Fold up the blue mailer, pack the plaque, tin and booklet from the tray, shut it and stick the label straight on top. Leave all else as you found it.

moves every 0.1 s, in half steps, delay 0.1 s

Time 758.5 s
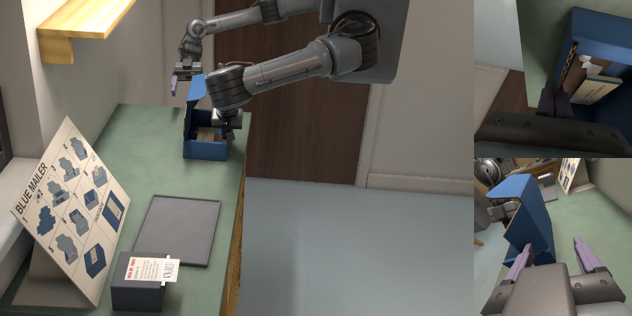C531 R465718717497534406400507506075e539666786 L501740683502587550400500505007e501650580

R501506445498500487460e486516479
R494506456498500487460
R493506469499500486460
R496504480499498489460
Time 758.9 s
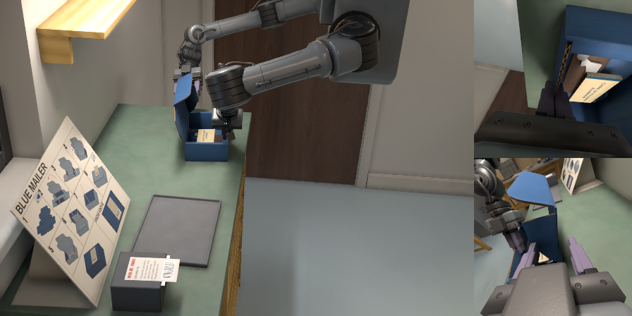C531 R466719704501533406402517505049e537669782 L501741683502587549400500505007e501650580

R501502487500496492465
R505500494
R508500497
hold
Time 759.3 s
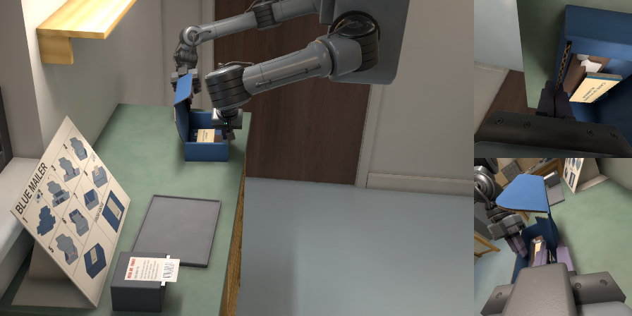C531 R465719701505533406403523503011e534668779 L501740683502587550400500505007e501650580

hold
R503502494500500497500
hold
hold
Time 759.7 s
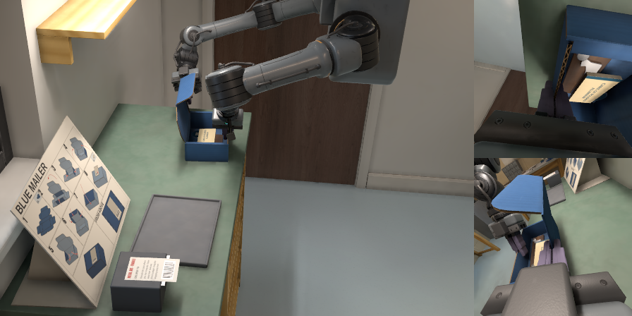C531 R466719702506533406403523502006e534668779 L502740683503587550400500505007e501650580

R501500496 L497502503500500500523
R500500500500500500500 L497498500
L498482490500498500500e501484487
L499462475501496501500e506472470
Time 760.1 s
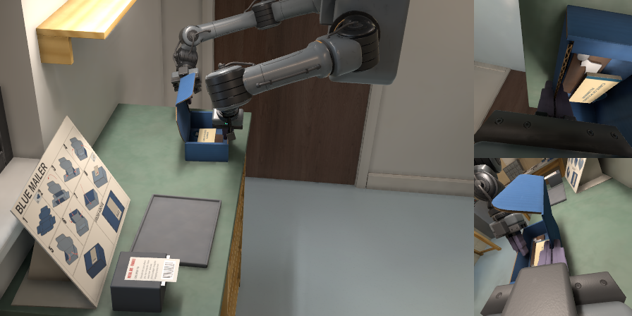C531 R466719702507533406403523501005e533667779 L502740683503587550400500505007e501650580

R500502500500502500500 L496444451503492500500e517462440
L494438432507490498500e534462412
L486448417514494499500
R497500500 L478466408521498500500
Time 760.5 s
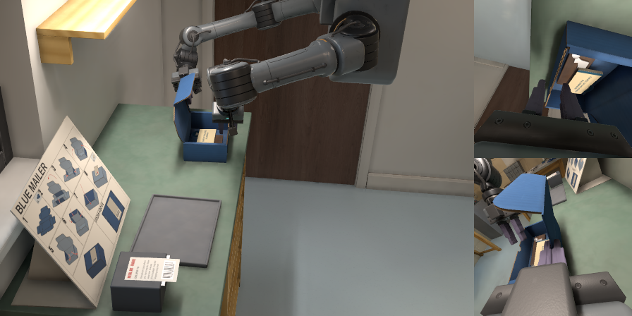C531 R466719702507532405403523501005e533668779 L501729673500585552400500500030e505643567

L472478402524500500500
L465482404526500502500
R500500500 L448484415527500500500
L431486430527500500500e545494462
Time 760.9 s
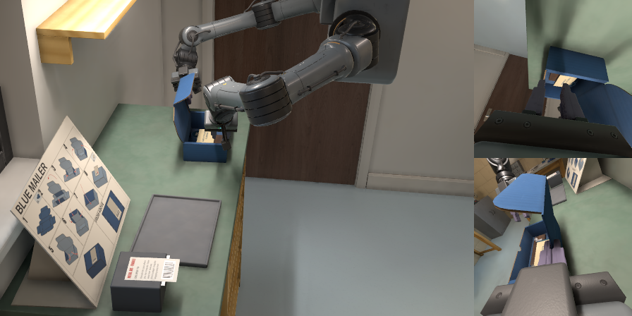C531 R466719702507532405403523501005e533667779 L495723652499575566400500499030e523641543

L415488445526500502500
L404490454526500502500
L401498467527500500500
L401502481527500500500
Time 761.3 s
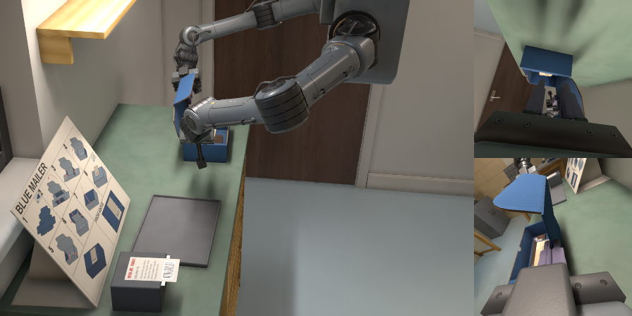C531 R466719702506532405403523501005e533668779 L477720639499560580400500499030e529641538

L412506504526500502500
L428506529526500502500
L455504553523500499500
L482500562518498500525
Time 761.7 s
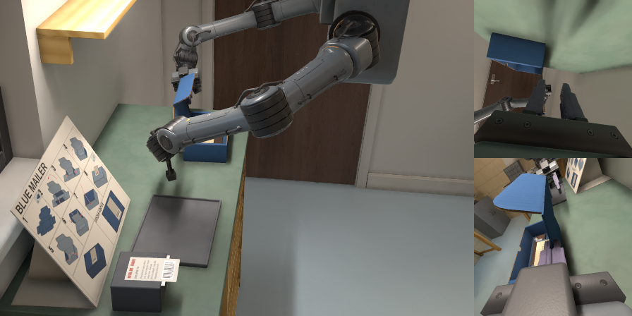C531 R466719702507532405403523501005e533668779 L457721639499542591400499500030e521650547

L510496536510498501500e502514504
L529492504503498500540e513494482
L534490495e519490476
L533492505500500500540
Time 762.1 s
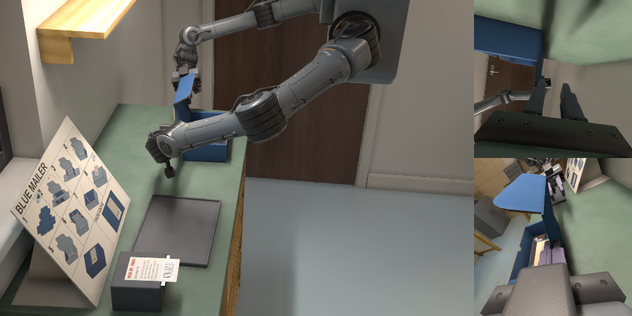C531 R466719702506532406403523501005e533668779 L457720647499535594400499499030e520653549

L529494521500502500533
L526494531501502499500
L525496544501502496500
L521498554501500493486
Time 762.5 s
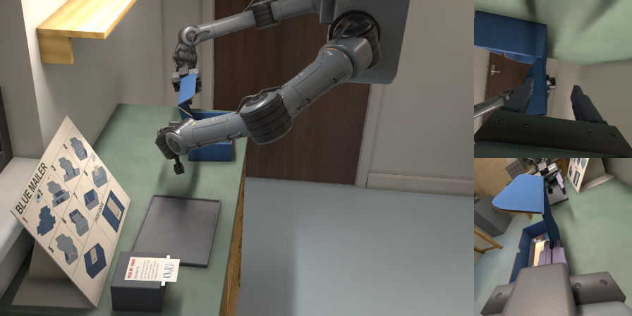C531 R467719702509532406403523499006e532667778 L464718650499534594400499499069e522653547

L513502557499500489500
L504506555499502486460
L495506544501500487460
L494506530501500487460
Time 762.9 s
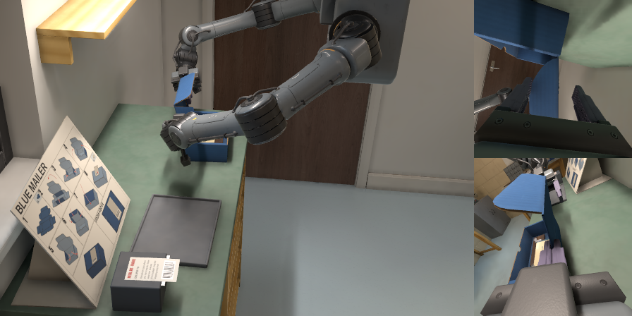C531 R466719702507532406403523501005e533667779 L466719662502534594400507499075e518656552

L498506517501502487460
L501502511499504489460
L505500507500504494464
L507500504
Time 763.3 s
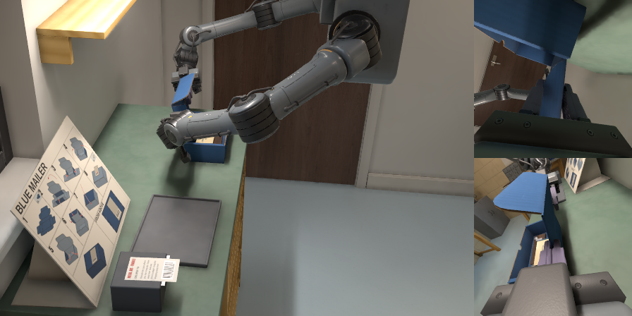C531 R466719702506532406403523502005e533668779 L466720667506533594401517501034e516658557

L509500502
hold
hold
L500500503499498501532
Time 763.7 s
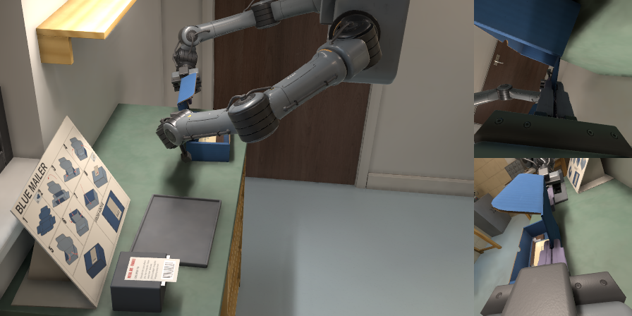C531 R467719702508532406402522499005e532667779 L467720667508533594402518503008e515658557

hold
hold
hold
hold
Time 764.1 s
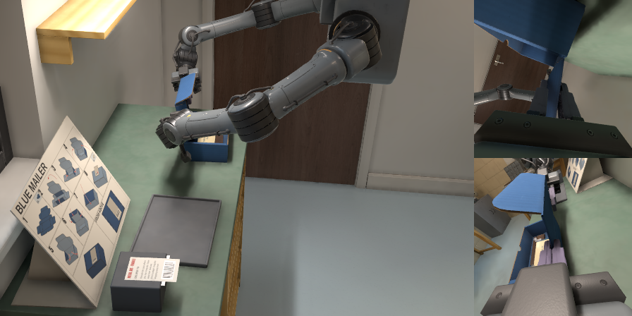C531 R466719702507532406403523500005e533667779 L467720667509533594402518503022e515657557

hold
L497500500500498500520
L496502496500496497500
L495502490500494492500e503496494
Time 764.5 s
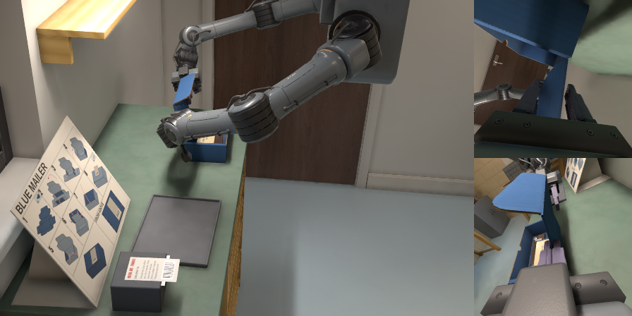C531 R466719702506533406403523501005e533667779 L467720667508533594402518502054e516658557

L496502480
L499500472
L502500462
L505500453
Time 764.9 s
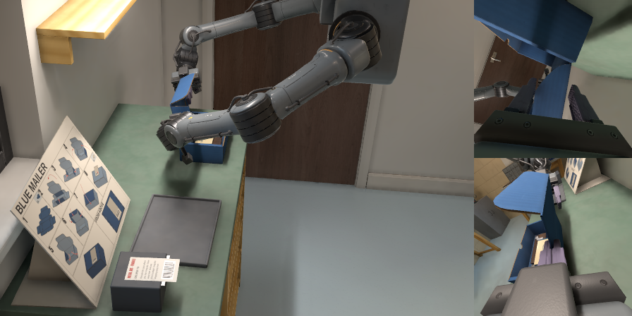C531 R466719702506532406403523502005e533668779 L466720663506533594402521499061e517657555

L504500439
L512502433497500500471
L547506457483502504500
L586512486469502510500
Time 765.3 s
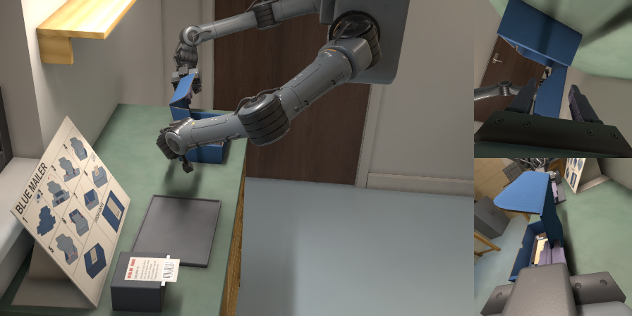C531 R466719702506532406403523502005e533668779 L468720651506534594402521499060e522654548

L604514505464504510500e525458466
L600514515462506509500e512464481
L585514537461506510500e488478505
L575516557461504510500
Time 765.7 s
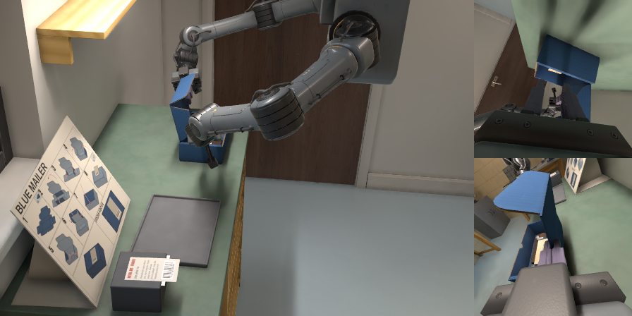C531 R466719702506532406403523502005e533668779 L486722649505554584401514497033e527646540

L555516577461504510500
L537516587462504509500
L520516588465504509500e406494622
L507518579471504509500e420490624
